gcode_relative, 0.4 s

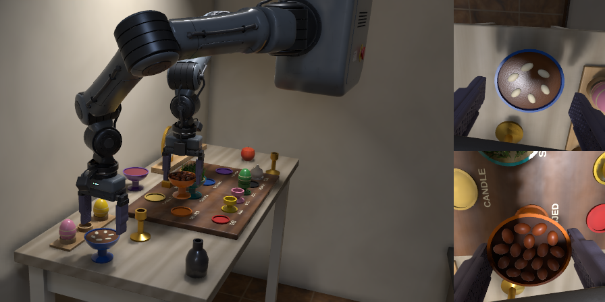R 330 115 124, -1 0 -100, -98 -21 1, 83. L 384 414 91, 0 0 -100, 100 -6 0, 94. Base. Camera -281 1340 634, 35 -89 -30, -92 -38 7

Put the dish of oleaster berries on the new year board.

T1 G91 G1 X-3.3 Y5.3 Z-26.8 A-0.2 B-0.3 C-0.1 S78.9
T2 G91 G1 X1.0 Y5.9 Z-1.0 A-0.1 B-0.1 C0.2 S94.0
